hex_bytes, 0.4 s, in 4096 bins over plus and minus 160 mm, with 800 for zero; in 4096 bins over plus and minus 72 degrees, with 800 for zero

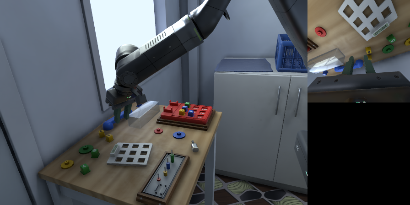R -139 340 685, -26 93 26, -74 -2 -67, 28. Camera 430, -3 39 92, 100 8 0

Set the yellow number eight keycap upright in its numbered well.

7B49999797C67E8721BF0
